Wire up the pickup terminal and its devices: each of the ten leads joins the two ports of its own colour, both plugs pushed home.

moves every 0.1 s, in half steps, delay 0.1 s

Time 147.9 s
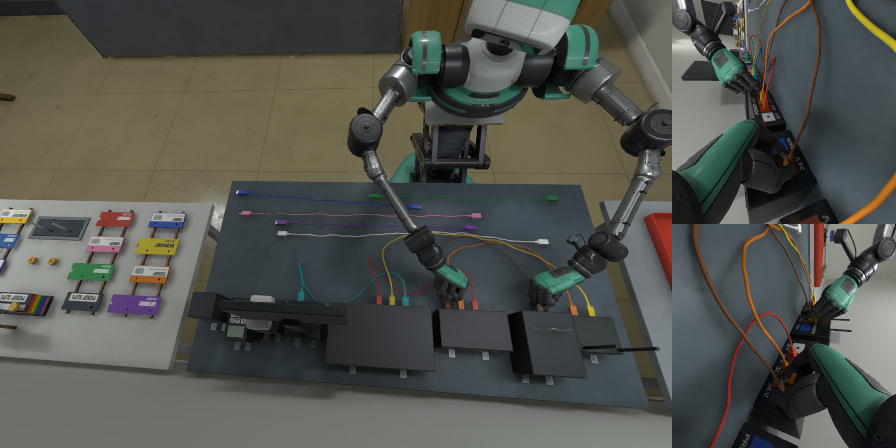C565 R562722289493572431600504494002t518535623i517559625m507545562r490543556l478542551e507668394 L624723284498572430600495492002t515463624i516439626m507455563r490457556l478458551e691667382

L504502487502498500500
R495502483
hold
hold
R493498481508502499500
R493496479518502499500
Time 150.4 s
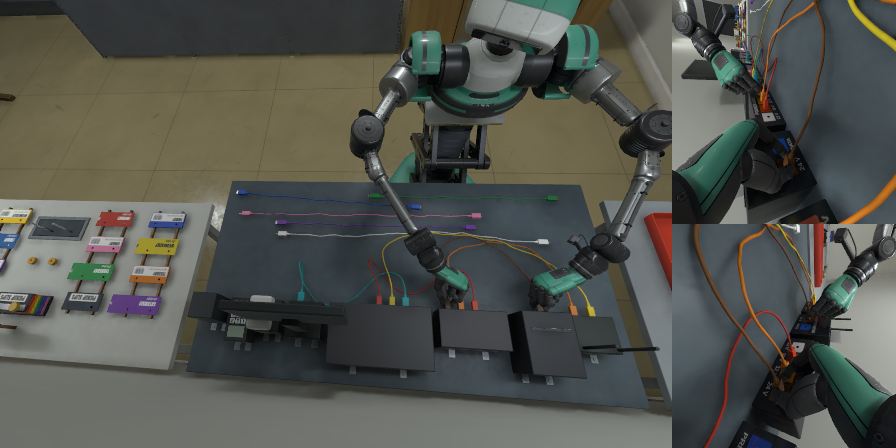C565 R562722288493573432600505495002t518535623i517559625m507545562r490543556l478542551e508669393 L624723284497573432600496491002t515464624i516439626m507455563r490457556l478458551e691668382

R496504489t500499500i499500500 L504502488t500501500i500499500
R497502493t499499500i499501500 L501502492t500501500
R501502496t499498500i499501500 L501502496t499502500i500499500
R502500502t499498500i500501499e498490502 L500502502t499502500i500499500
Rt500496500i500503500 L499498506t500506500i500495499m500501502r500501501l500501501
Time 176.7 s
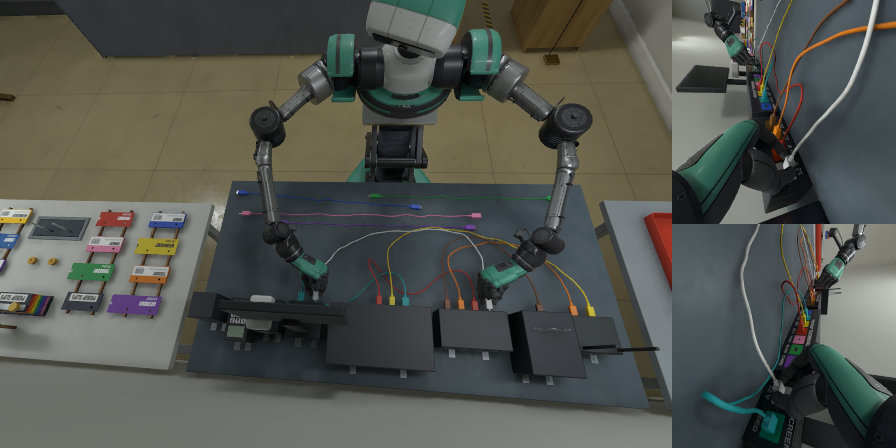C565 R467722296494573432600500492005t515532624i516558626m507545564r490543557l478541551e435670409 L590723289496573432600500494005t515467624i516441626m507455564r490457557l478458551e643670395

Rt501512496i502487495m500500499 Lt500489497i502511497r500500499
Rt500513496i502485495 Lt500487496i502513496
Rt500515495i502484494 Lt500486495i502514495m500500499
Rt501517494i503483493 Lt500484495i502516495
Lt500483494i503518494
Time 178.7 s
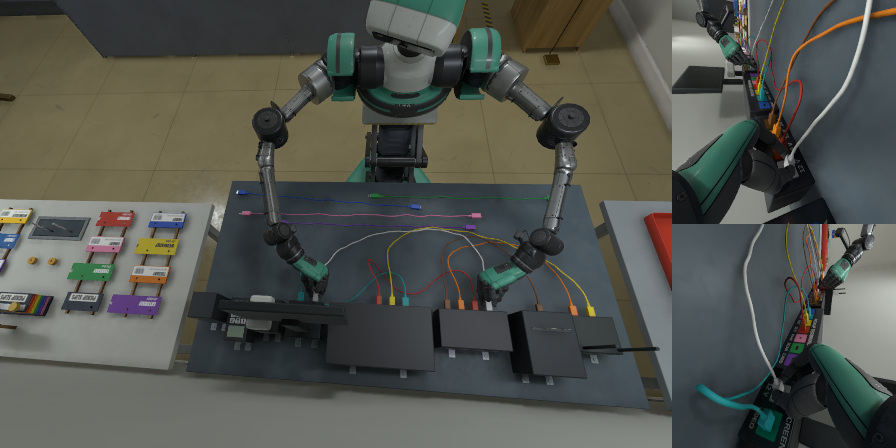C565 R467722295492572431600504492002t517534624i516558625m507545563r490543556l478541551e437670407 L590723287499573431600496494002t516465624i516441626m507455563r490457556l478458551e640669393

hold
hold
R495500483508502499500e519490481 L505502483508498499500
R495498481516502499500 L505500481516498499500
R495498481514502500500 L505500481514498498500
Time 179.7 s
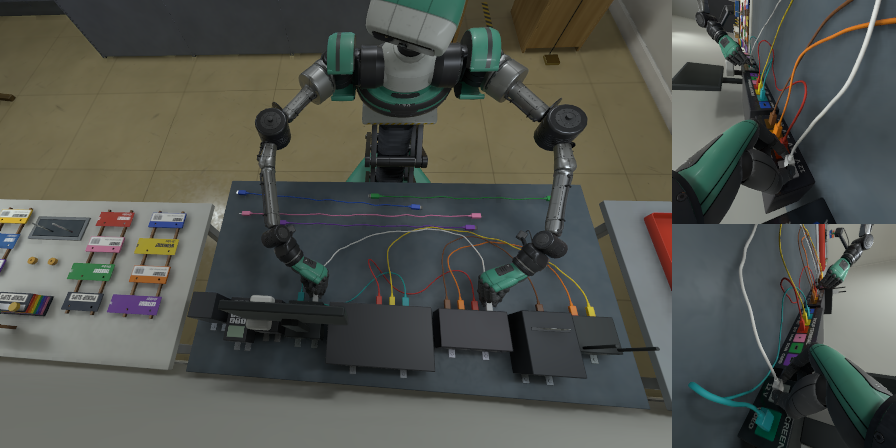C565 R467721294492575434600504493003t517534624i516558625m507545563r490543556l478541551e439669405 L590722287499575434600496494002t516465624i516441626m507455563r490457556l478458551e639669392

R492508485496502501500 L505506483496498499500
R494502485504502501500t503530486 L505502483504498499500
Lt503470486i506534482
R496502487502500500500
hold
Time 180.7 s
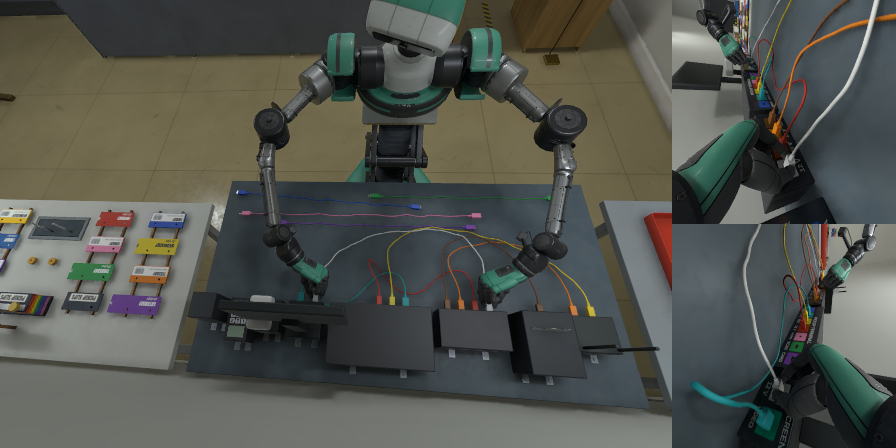C565 R467722294492573432600504492002t517534624i516558625m507545563r490543556l478541551e438669406 L590722286499577437600495493002t516465624i516441626m507455563r490457556l478458551e636668391

L506506487490498500500
L506508489482498501500
L506508489480498501500
L506508487486498500500
L507504485496498499500
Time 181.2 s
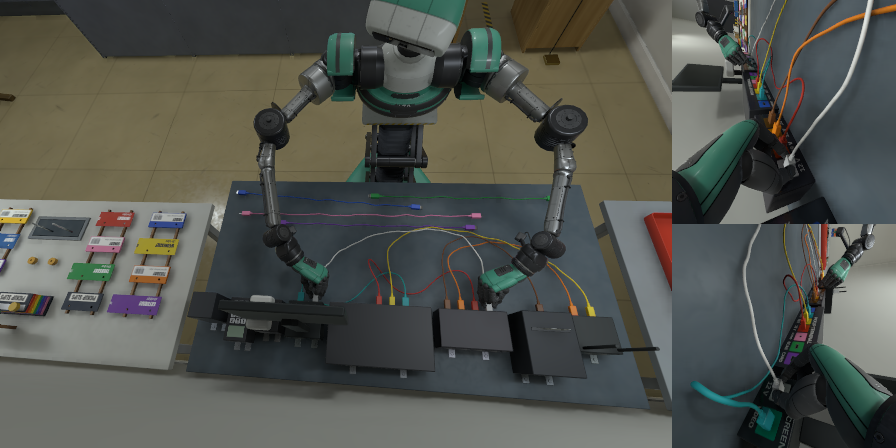C565 R467722294492573432600504492002t517534624i516558625m507545563r490543556l478541551e438669406 L590723286499573431600496494003t516465624i516441626m507455563r490457556l478458551e639669392

L507502485504498499500
hold
L507502485502498500500
hold
hold
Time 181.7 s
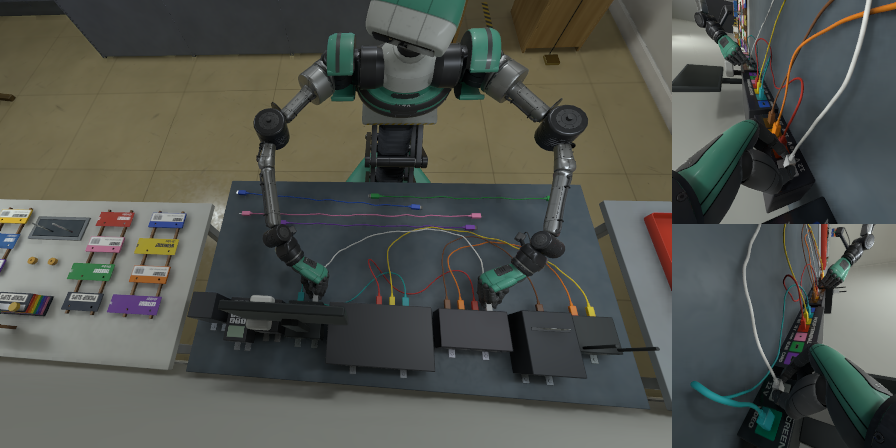C565 R467722294492573432600504492002t517534624i516558625m507545563r490543556l478541551e438669406 L590723286499573432600495493002t516465624i516441626m507455563r490457556l478458551e639669392

hold
R494504487
hold
R494504485
hold
Rt502523491i504476489 Lt501477491i504526488
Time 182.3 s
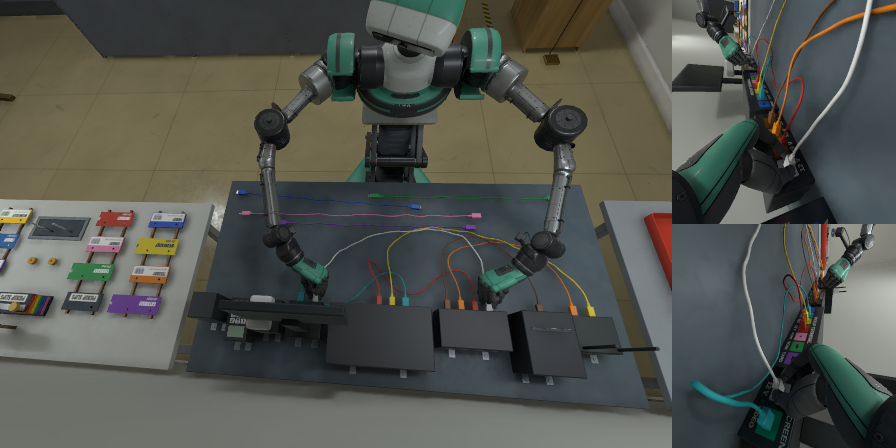C565 R467722294492573432600504492002t517534624i516558625m507545563r490543556l478541551e439670406 L590723286499574432600496493002t516465624i516441626m507455563r490457556l478458551e639669392

R496502489t500508498i501491497 L506502487t500492498i501509497
Rt500499500i500501500 L504502488t500501500i500499500
R497500493t500499500i500501500 L501502492t500502500i500499500
R498500498t500498500i500501500 L501500496t500502500i500499500
R501500504t500498500i500501500 L500500502t500503500i500499500
R501498506t499495500i499505500m500500502r500499501l500499501 L499496506t499506500i499495499m500500502r500501501l500501501
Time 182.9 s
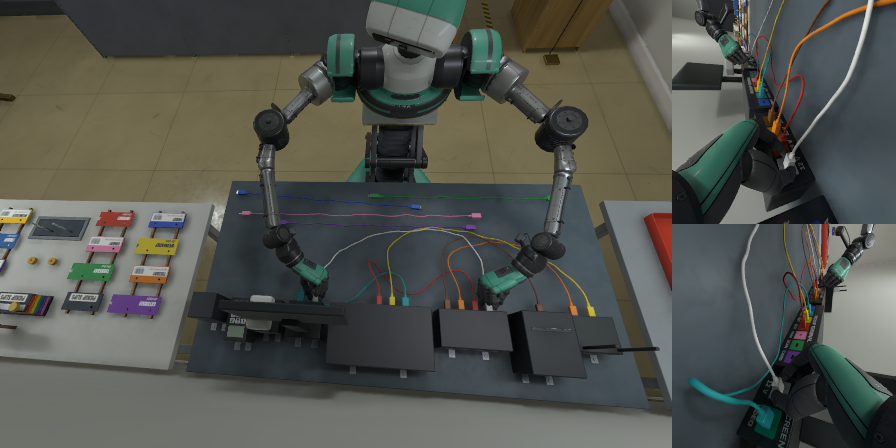C565 R467722293491573432600504492006t517532624i516561626m507545563r490543556l478541551e438669406 L590723285499573432600496494006t517467624i516438627m507455563r490457556l478458551e639669392

Rt498495500i499505499r500499504l500499504 Li499495498r500501504l500500503
R500498502t498497500m500499507l500499503 Lt499503501i499496499m500501507l500501504
R501496504i500501500m500497506r500499507l501499506 L499498504m500501504r500501507l501503504
R500490510m499499507r500499505 L500492510i499498500m499501507r500501505l501502504
R501478520t500501500i500499500m499500505r500499505l501499504 L500478522i499499500m499500505r500501505
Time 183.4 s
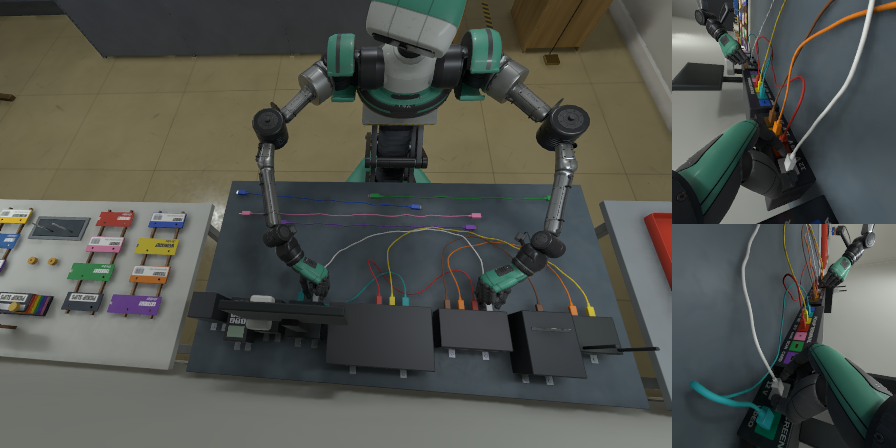C565 R467722294491573432600504492013t515527624i515566625m507544568r490541561l478540555e437669407 L591722286499573432600496495013t516473625i515434625m507456568r490459561l478459555e640669393

R501466531t500499501i500501500l500500502e473472526 L501466531t499501500i499499500m500500505r500500502l500500502
R501454541m500500502 L501454541r500500502l500500502
R503452545t500499500 L503452545m500500502e535464532
R502460539m500500501 L504460539i500501500
R502472527 L502472527
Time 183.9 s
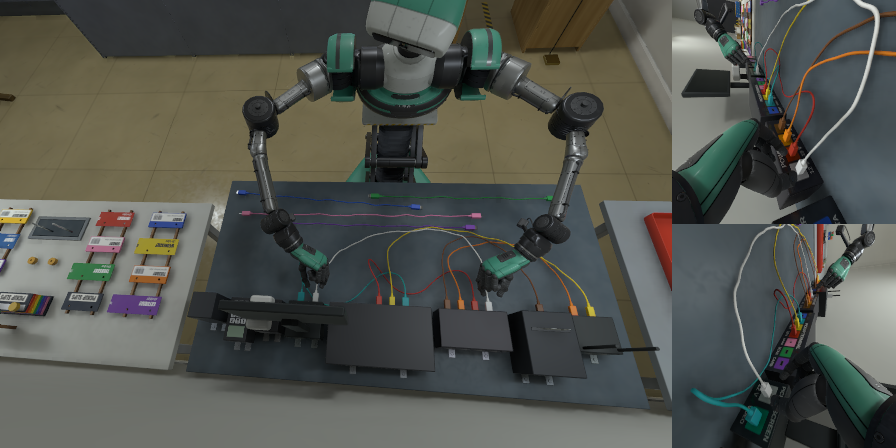C565 R467713302491573432600505491014t515526625i516567626m506543573r490540566l479539559e430663414 L591714294500573432600495495014t515473625i515432625m507457574r490460566l478461559e647663399

R502488514 L500488514
hold
R500498500
hold
hold
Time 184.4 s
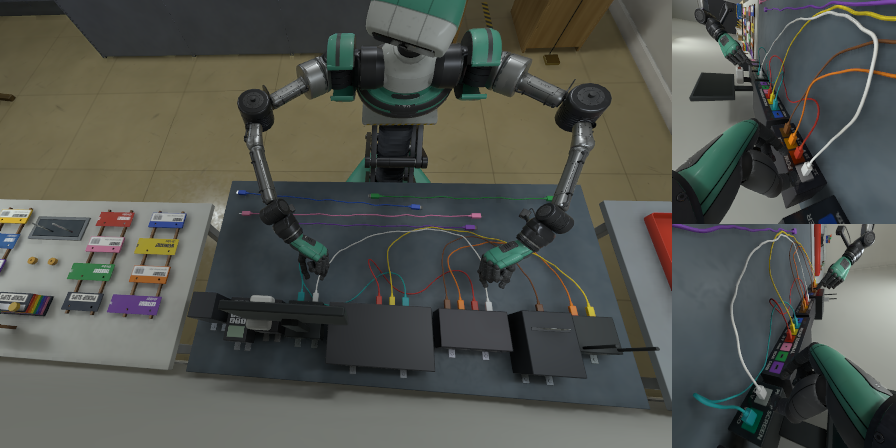C565 R468709306491573432600504492014t515526624i516567626m506543574r490540566l478539559e428661418 L591710298500573432600496495014t515473625i515433625m506457574r490459566l479461559e650660402

hold
R497500506500504500500
R494500511500510500500
R488500522500518500500
R483498532498524500500
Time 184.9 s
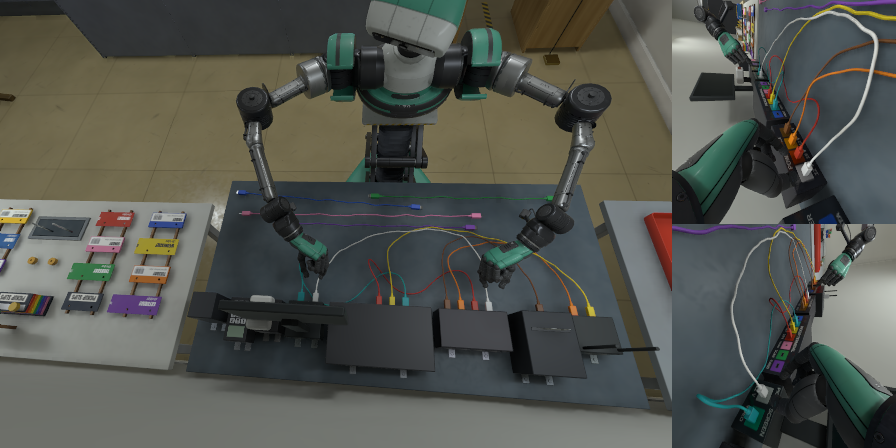C565 R467709307488573432599504487014t515526624i516567626m506543574r490540566l478539559e427660419 L591710298499573432600496494014t515473625i515433625m506457574r490459566l479461559e650660402

R477498539498532500500
R476500545500536500500
R476500549500538500500
R476500549500540500500
R476500547498540498500
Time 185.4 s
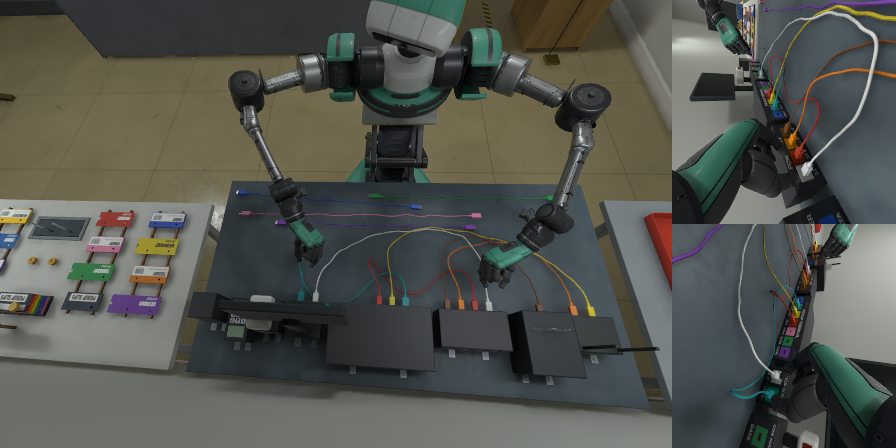C565 R460710318469572438591504459014t515526624i516567626m506543574r490540566l478539559e421655430 L591710298499573432600496494014t515473625i515433625m506457574r490459566l479461559e650660402

R474500544498540498500
R473500544498540500500
R473500544500542500500
R474502544498542500500
R474504544498540500500
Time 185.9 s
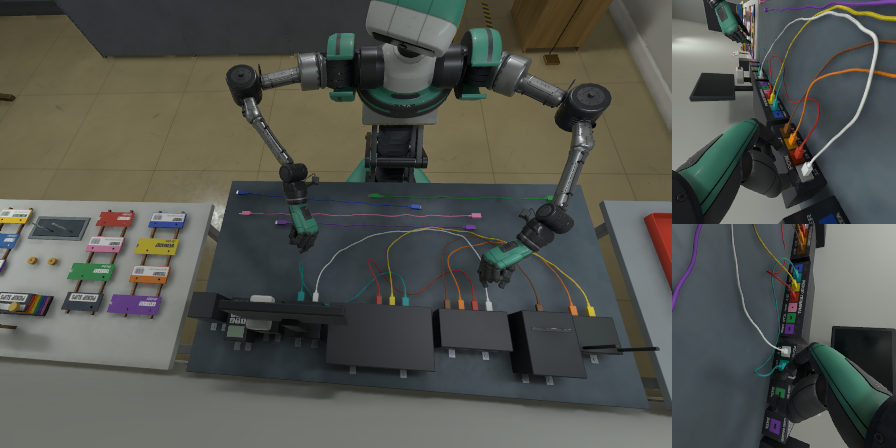C565 R453710331450572452571503429014t515526624i516567626m506543574r490540566l478539559e417657440 L591710298499573432600496494014t515473625i515433625m506457574r490459566l479461559e650660402

R473506544498540500500
R473510544500540500500
R473512544500540500500
R473510544500540500500
R473510544500540500500
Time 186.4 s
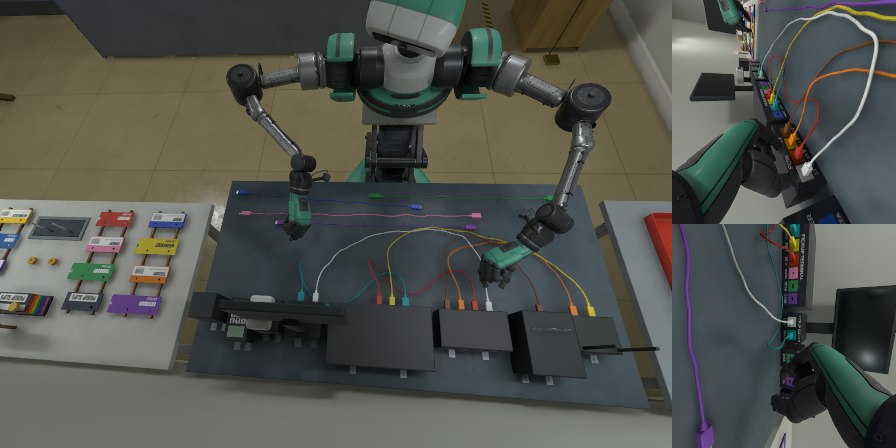C565 R446712343436572472542501409014t515526624i516567626m506543574r490540566l478539559e416660444 L591710298499573432600496494014t515473625i515433625m506457574r490459566l479461559e650660402

R473512544500540500500
R473512544500538500500
R473512542500538500500
R475510539500536500500
R480508533500530500500
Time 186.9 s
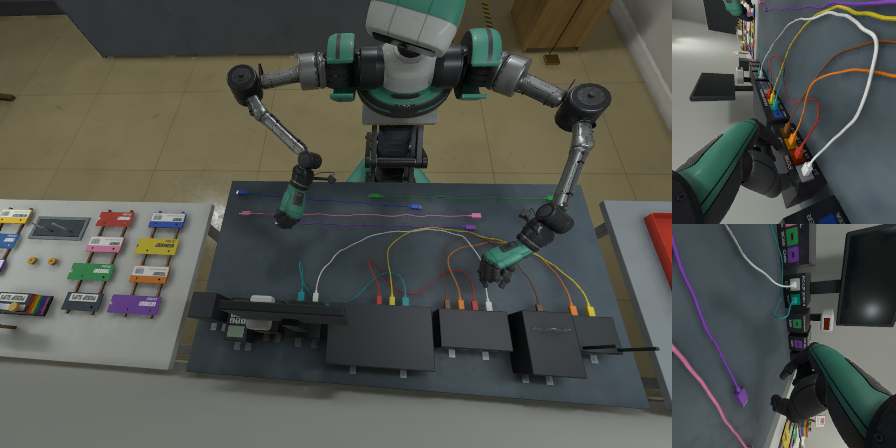C565 R438715355431572494508500400014t515526624i516567626m506543574r490540566l479539559e416661445 L591710298500573432600496494014t515473625i515433625m506457574r490459566l479461559e650660402

R486506524500522500500
R489504516500514500500
hold
hold
hold
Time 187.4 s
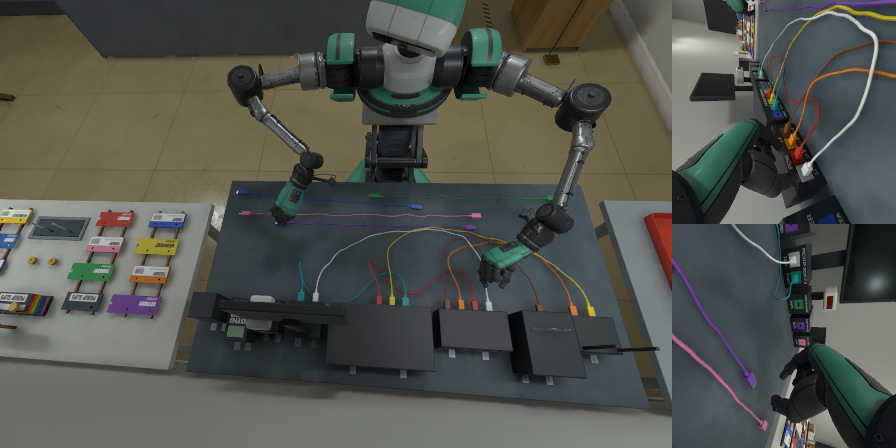C565 R435716360431572504494500400014t515526624i516567626m506543574r490540566l479539559e416662445 L591710298500573432600496494014t515473625i515433625m506457574r490459566l479461559e650660402

R500506500500502500500
R500514500
R502528502500502500500
R504538503500504500500
R504544503
R502544500500502500500e505500481
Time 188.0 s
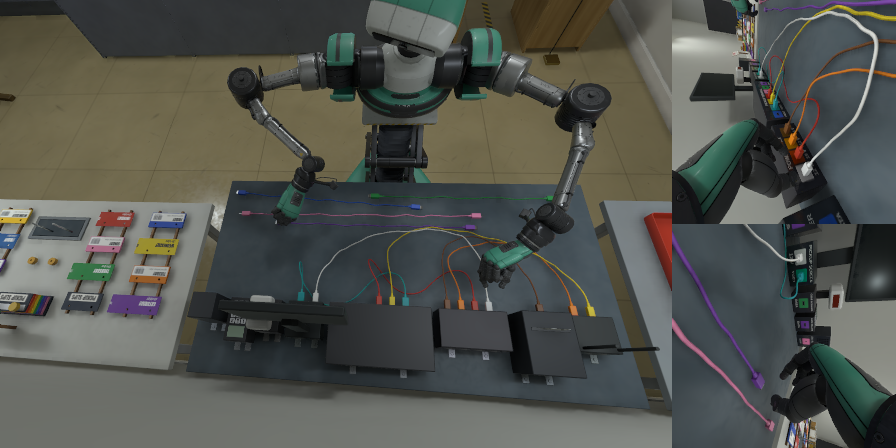C565 R436721360431572506492500400014t515526624i516567626m506543574r490540566l479539559e416663443 L591710298500573432600496494014t515473625i515433625m506457574r490459566l479461559e650660402

R500538500
R500528500
R502520502
R500512502
hold
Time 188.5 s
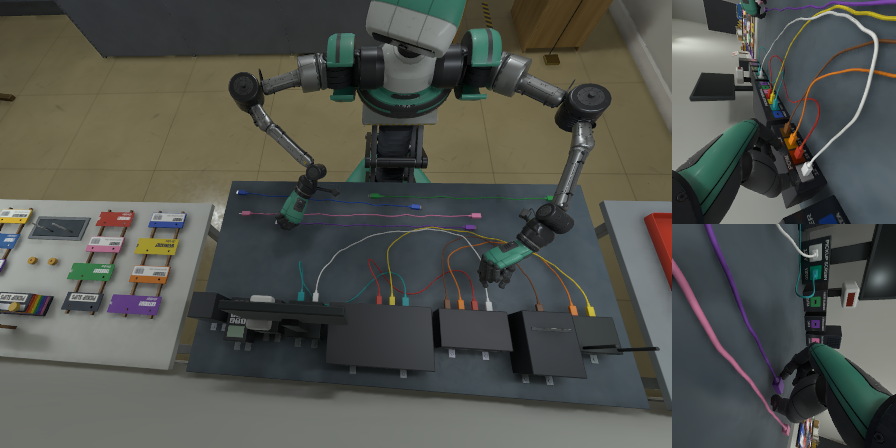C565 R436730360431572506491500400014t515526624i516567626m506543574r490540566l479539559e417663440 L591710298500573432600496494014t515473625i515433625m506457574r490459566l479461559e650660402

hold
Rt500502500i500497500 L500500500
Rt500504500i500495500
Ri500494500
Rt500504500i500493499
Rt500504500i501493499
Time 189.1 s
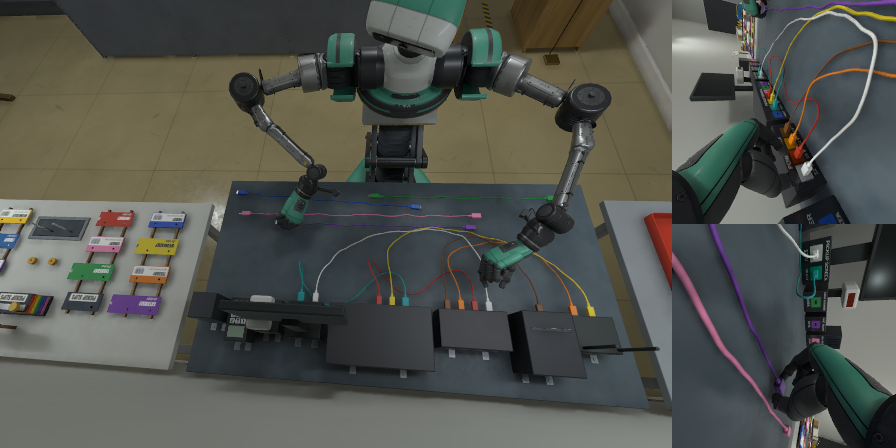C565 R436731360431572506491500400009t515530624i515564626m506543574r490540566l479539559e417663439 L591710298499573432600496494014t515473625i515433625m506457574r490459566l479461559e650660402

R500502502i501493499
Rt500504500i501494500
Rt500501499i500497499
Rt501508498i502491497m500500498r500500499l500500499
Rt502514495i503485494m500500497r500500497l501500497
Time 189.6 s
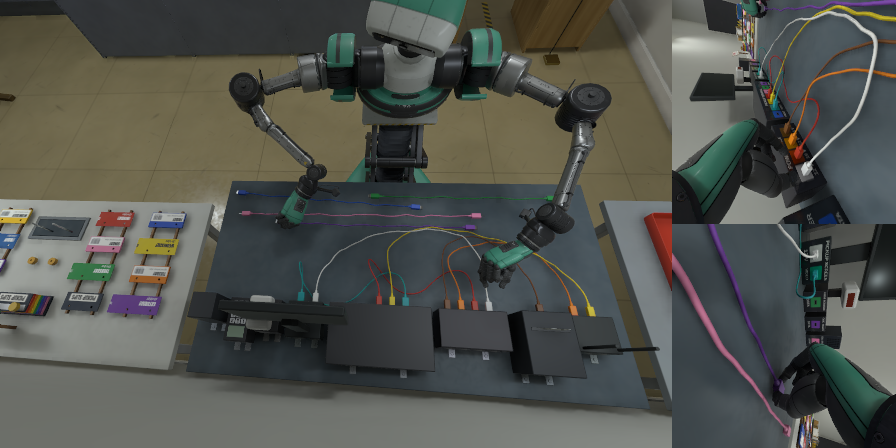C565 R436730360431572506491500400005t515532624i515561626m506543574r490540566l478539559e417663439 L591710298499573432600496494014t515473625i515433625m506457574r490459566l479461559e650660402

Rt502516495i503483494
Rt502516495i503483494m500500497r500500497
Rm500500497r500500497l501500498
Rm500500497l500500498
Rm500500497r500500497l500500498
Rm500500497r500500497l500500498 L500500502
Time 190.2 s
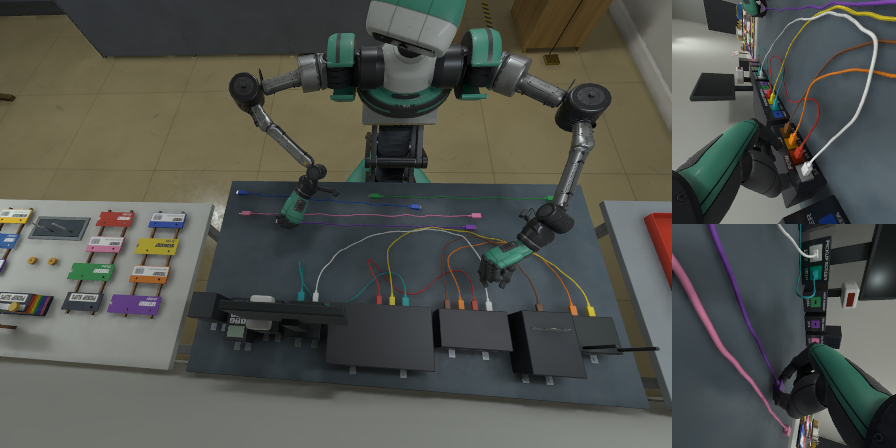C565 R436730360431572506491499400002t515534624i516559626m506544569r490540561l479540555e417663439 L591710298499573432600496494014t515473625i515433625m506457574r490459566l479461559e650660402

R498502502 L497500506500496500500
R495500503m500500497r500501497l500501498 L496500513500490500500
R493496503 L490500525500482500500
R489492504m500500497l500501498 L486500534500474500500
R488488502t502513496i502486495m500501498r499501499l500501499 L485500542498470500500
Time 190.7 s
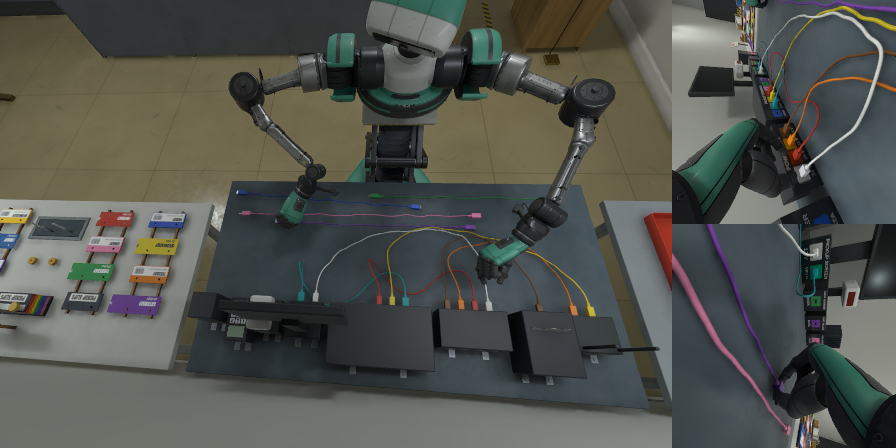C565 R435730360431572506491500400003t515534624i517559626m506544565r490541557l479540552e417663440 L590711301506573432600495504014t515473625i515433625m506457574r490459566l479461559e652658404

R488486502t501507498i500492497m500501498l500501499 L482500546500468500500
R486486502t501506498i500493497r499502499 L482502550500466502500e511490518
R483484503 L482502550500462502500e514514514
R486484502i501493498m500500501r500501500 L484502550498458502500e513522510
R486484502 L482500550498458502500
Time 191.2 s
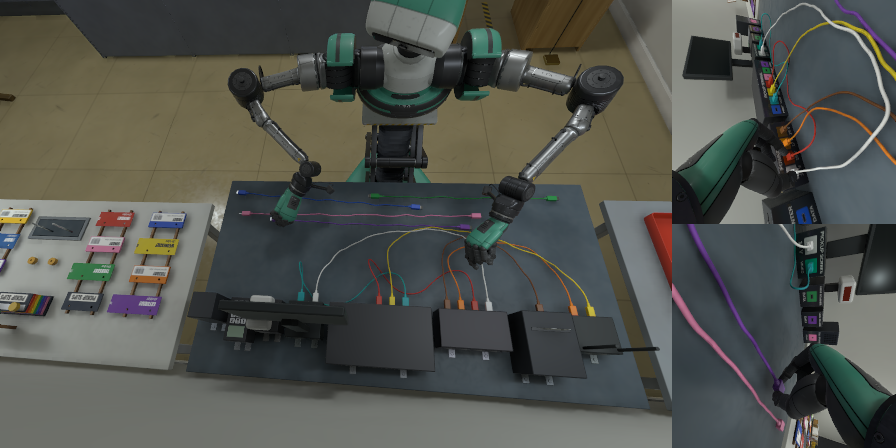C565 R431727361431572506491500400004t515533624i516559625m506545563r490543556l478542551e416664444 L587711314526573436594496533014t515473625i515433625m506457574r490459566l479461559e655653409

R486484502 L482500550498458502500
R483484503 L482500550500460500500
R485486504 L482500550498460500500
R483486503 L482502550498460502500
R484486501 L482502550500460502500
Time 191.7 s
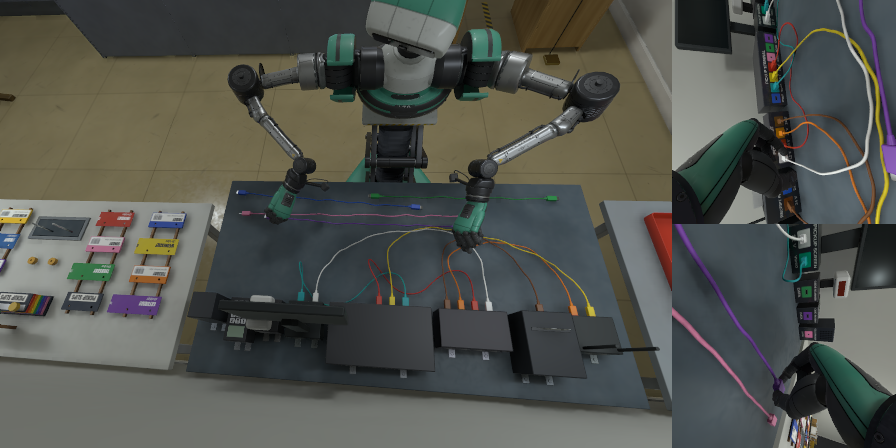C565 R428723362431572506491500400004t515533624i516560625m506545563r490543556l478542551e415664449 L583711327546572448576497564014t515473625i515433625m506457574r490459566l479461559e654656406

R484484501500502502500 L482502550500460500500
R486484502 L481502552500460500500e454490458
R485484504 L481504552500460500500e450490457
R485484504 L482502550500460500500e444492456
R483486503 L484502550500460500500e442486460
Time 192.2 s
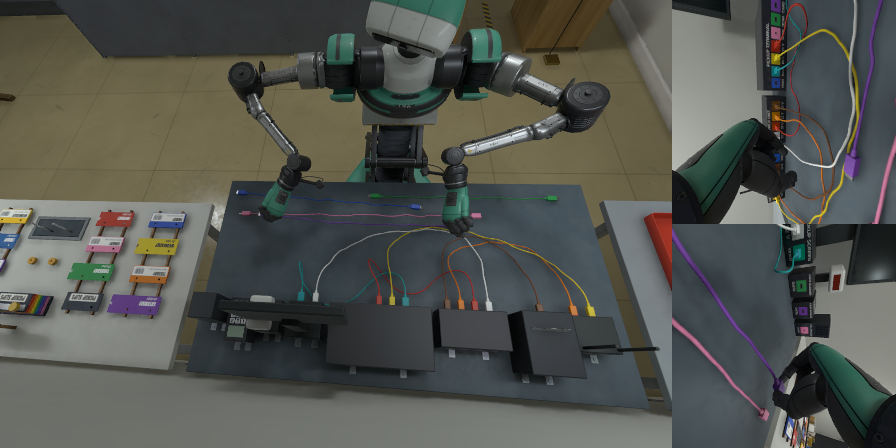C565 R424719362431572507490500400004t515533624i516560625m506545563r490543556l478542551e414664453 L579712341561572466549499587014t515473625i515433625m506457574r490459566l479461559e644655397

R484486501 L484504550500460500500
R486482502 L484502548500460500500
R487488504 L484506546502462500500e442500468
R488488502 L487500540500466500500e447486475
R490490500 L491500531500476498500e458482483
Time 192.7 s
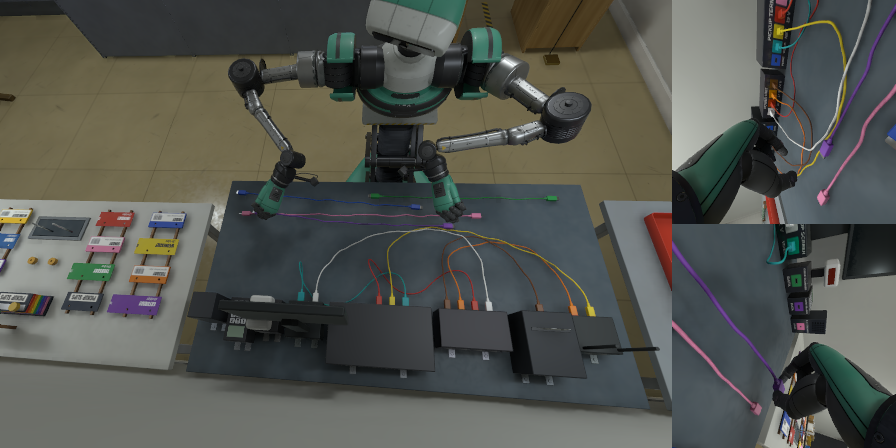C565 R420716363431572507490500400004t515533624i516560625m506545563r490543556l478542551e414665456 L575712354568572488517500598014t515473625i515433625m506457574r490459566l479461559e630654388

R494492501 L494500521500484498500e473488490
L496498510500490500500e485490495
hold
hold
hold
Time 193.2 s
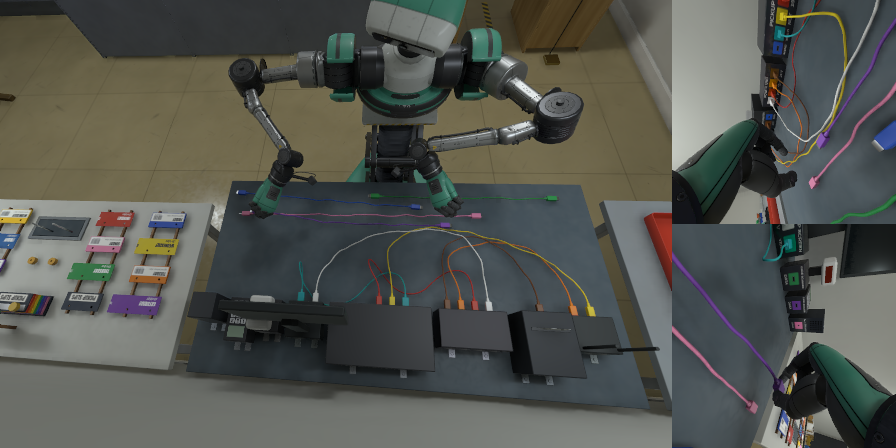C565 R419714363431572506490500400004t515533624i516560625m506545563r490543556l478542551e414665457 L574712358569572495506500600014t515473625i515433625m506457574r490459566l479461559e624650386

L500500500
hold
B500499500
B500493500
B500484500
B501472500
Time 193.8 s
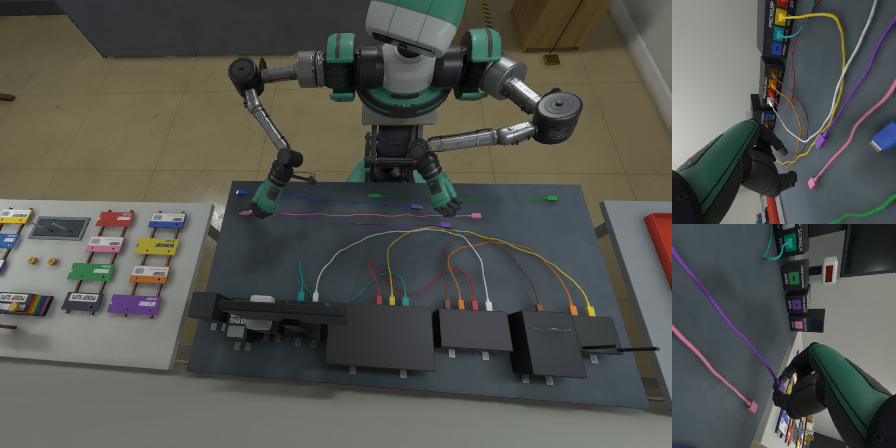C565 R418714363430571507490500400004t515533624i516560625m506545563r490543556l478542551e413665457 L573712358569572495507500600014t515473625i515433625m506457574r490459566l479461559e623651386

B501462500
B501454500
B501448500
B501443499
B501440499
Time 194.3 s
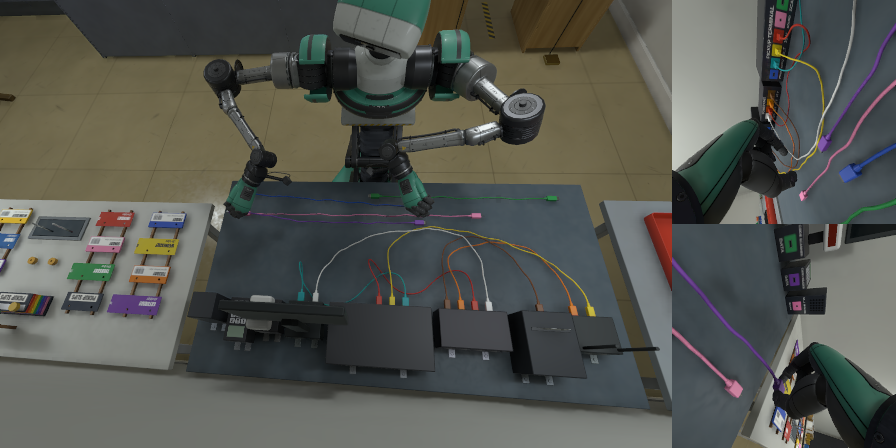C565 R395714364430572507490500400004t515533624i516560625m506545563r490543556l478542551e393665458 L551712359569572495507500600014t515473625i515433625m506457574r490459566l479461559e603651387

B501439500
B501440500
B501443500
B501448499
B501454500
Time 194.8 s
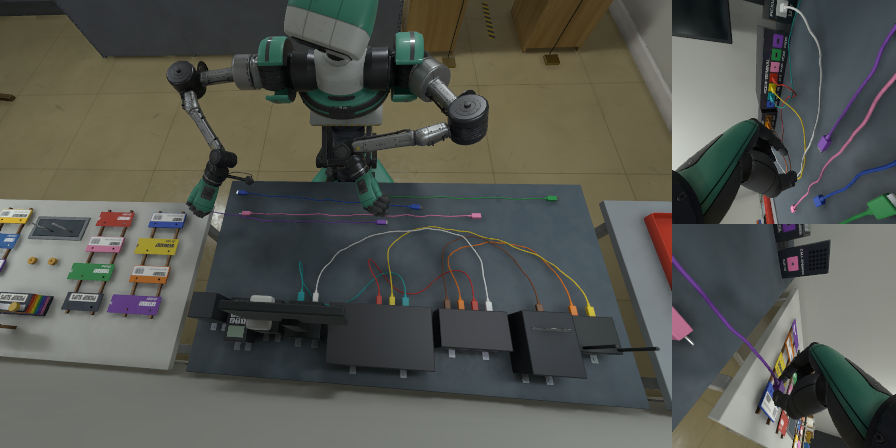C565 R364715366431572507490500400004t515533624i516560625m506545563r490543556l478542551e363665460 L520712361570572495507500600014t515473625i515433625m506457574r490459566l479461559e572651388

B500462500
B500472500
B500483500
hold
hold
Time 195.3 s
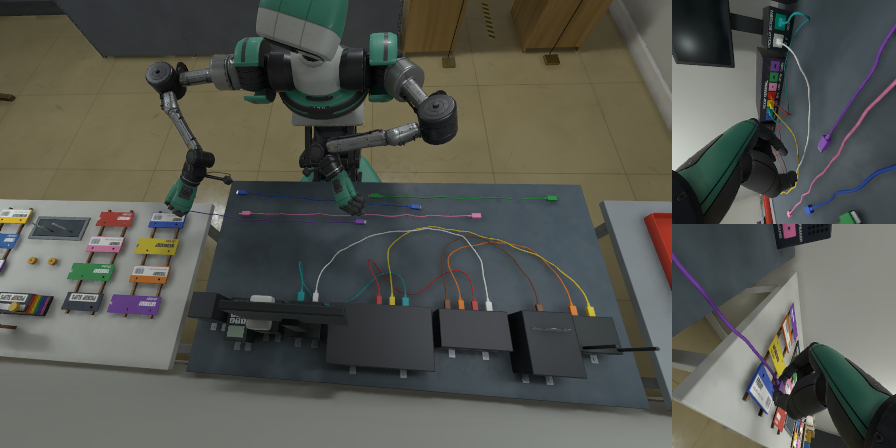C565 R348715367431572507490500400004t515533624i516560625m506545563r490543556l478542551e345665461 L504712362570571495507500600014t515473625i515433625m506457574r490459566l479461559e554651389

hold
hold
hold
hold
Rt499507499i501492498
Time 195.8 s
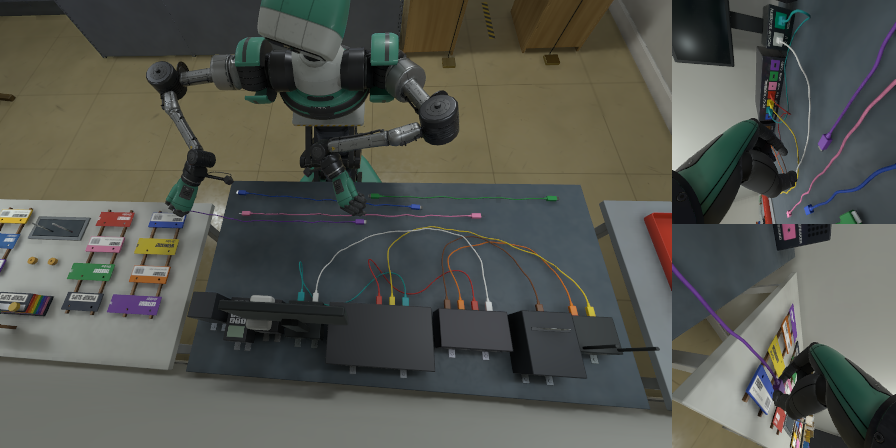C565 R349715367431572507490500400004t515533624i516560625m506545563r490543556l478542551e345665461 L505712362569572495507500600014t515473625i515433625m506457574r490459566l479461559e554651389

hold
hold
hold
L500500500
Rt502507498 L499504494
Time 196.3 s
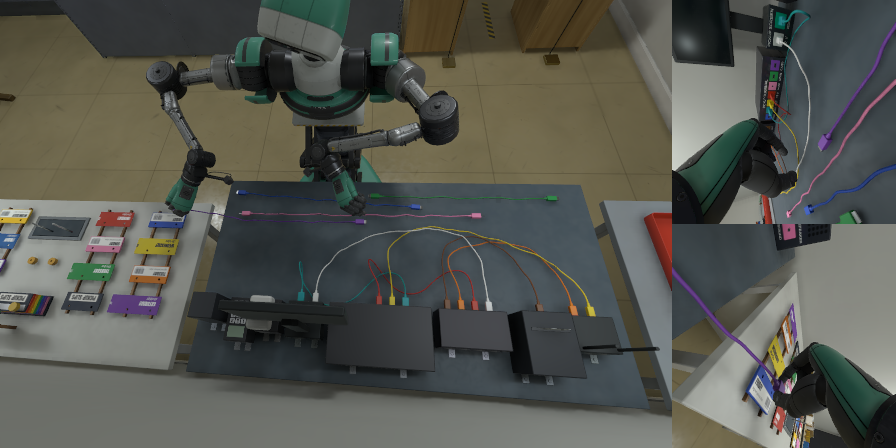C565 R349714367431572507490500400004t514533625i516560626m506545563r490543556l478542551e345665461 L505712362569572495507500600014t515473625i515433625m506457574r490459566l479461559e554651389

L500510488e494492499
R500498498 L499516480e484478499
R501498496500498500500 L498520473e482476499
L498518475e482482499
L499514484e490492498
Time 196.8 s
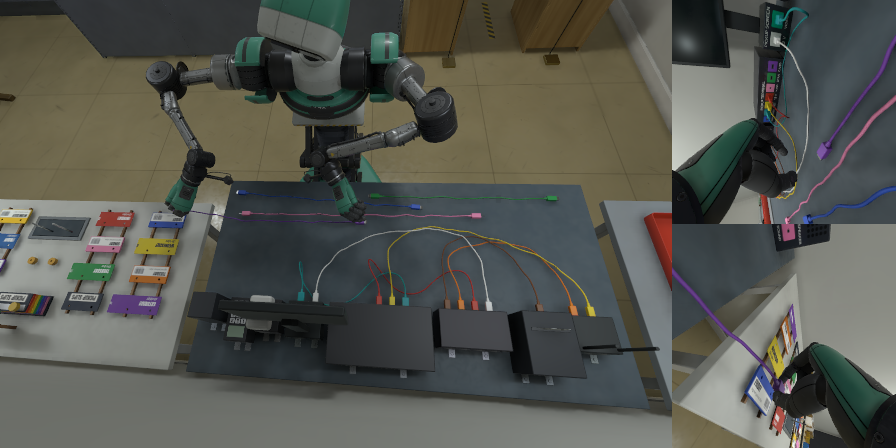C565 R349714366431572506491500400004t515533624i516560626m506545563r490543556l478542551e345665461 L504716357570572495507500600014t515473625i515433625m506457574r490459566l479461559e552647389

L499506492e494494499
R500500500
hold
hold
hold
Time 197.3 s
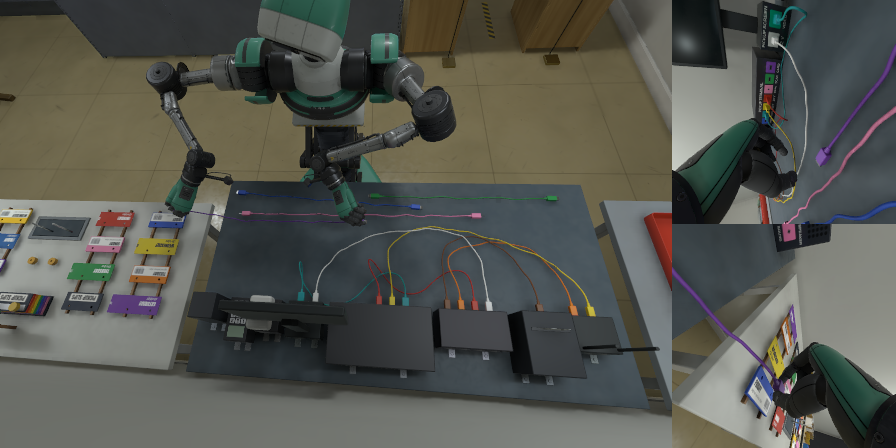C565 R349714366431572506491500400004t515533624i516560626m506545563r490543556l478542551e345665461 L504717355570572495507500600014t515473625i515433625m506457574r490459566l479461559e550646389

hold
R496500499 L494500499
R492500501 L484500499
R484500501 L471500501502498500500
R477498502 L461500502e457492491
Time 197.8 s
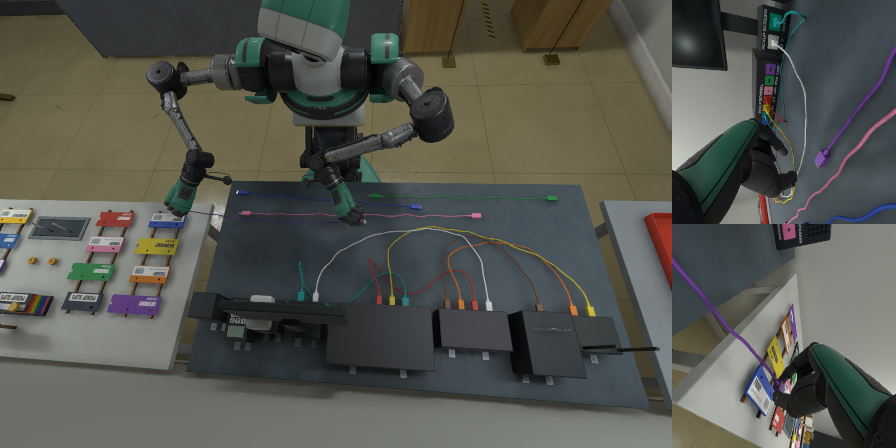C565 R348714366430572506491500400004t515533624i516560626m506545563r490543556l478542551e345665462 L502717355569572495507500600014t515473625i515433625m506457574r490459566l479461559e549646388

R473498504 L455498501500498500500e446478493
R473498504 L457496501e450486494
R479500503 L467500501e464500494
R488498500 L478500500
hold
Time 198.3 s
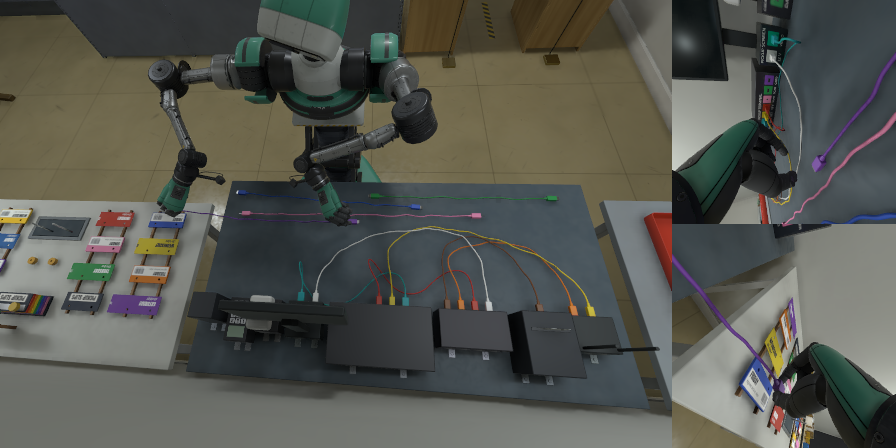C565 R342714367431572506491500400004t515533624i516560626m506545563r490543556l478542551e345666465 L493717355570572496505500600014t515473625i515433625m506457574r490459566l479461559e538645386

R498500500
hold
hold
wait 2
L500506502
L501514504
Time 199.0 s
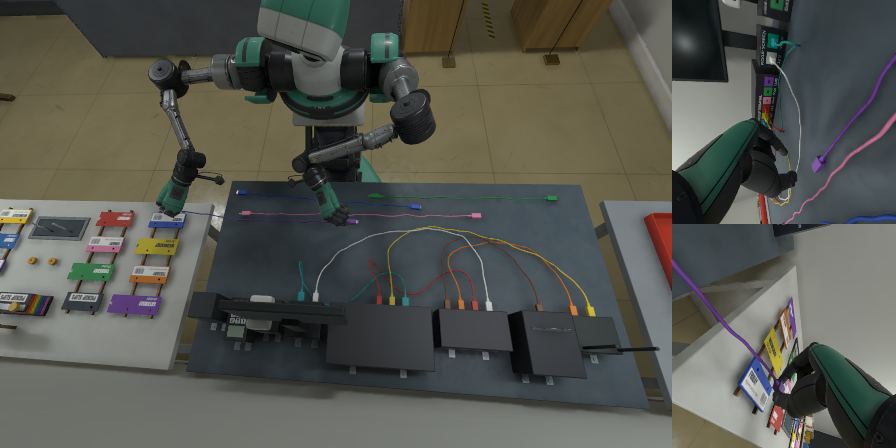C565 R342714367431572506491500400004t515533624i516560626m506545563r490543556l478542551e345666465 L492717356570572496505500600014t515473625i515433625m506457574r490459566l479461559e537645386

L505524507
L507534509
L504540511500502500500
L504542511
L503536507
